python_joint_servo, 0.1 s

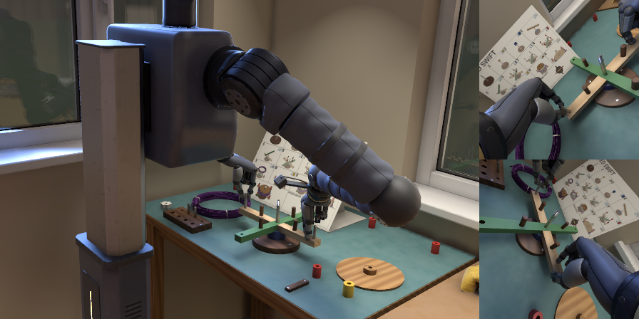R joints 35 47 -74 117 32 -48 25, 402 -88 81, 0 0 -100, 65 76 0, 10, tips 15 29 124, 15 64 125, 6 43 74, -10 40 66, -21 40 59. L joints -4 39 -29 128 12 -65 32, 405 167 110, 6 -4 -100, -96 26 -7, 0, tips 15 -37 124, 17 -55 126, 6 -45 63, -10 -43 56, -22 -42 51. Torso joints 778. Base. Camera -588 -953 658, 63 73 -28, 76 -64 4
right.servo_j([0.619, 0.823, -1.297, 2.042, 0.553, -0.844, 0.430])
right.gripper.move(0.010)
right.move_thumb(0.015, 0.029, 0.124)
right.move_index(0.015, 0.064, 0.125)
right.move_middle(0.006, 0.043, 0.074)
right.move_ring(-0.010, 0.040, 0.066)
right.move_little(-0.021, 0.040, 0.059)
left.servo_j([-0.073, 0.678, -0.505, 2.236, 0.211, -1.127, 0.560])
left.gripper.move(0.000)
left.move_thumb(0.015, -0.037, 0.124)
left.move_index(0.017, -0.055, 0.126)
left.move_middle(0.006, -0.045, 0.063)
left.move_ring(-0.010, -0.043, 0.056)
left.move_little(-0.022, -0.042, 0.051)
torso.move(0.778)
base.move(0.000, 0.000, 0.000)

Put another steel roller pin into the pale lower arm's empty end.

right.servo_j([0.615, 0.823, -1.298, 2.036, 0.551, -0.838, 0.428])
right.move_middle(0.006, 0.044, 0.074)
right.move_little(-0.022, 0.040, 0.059)
left.servo_j([-0.075, 0.675, -0.508, 2.225, 0.207, -1.117, 0.559])
left.move_thumb(0.018, -0.048, 0.121)
left.move_index(0.018, -0.044, 0.122)
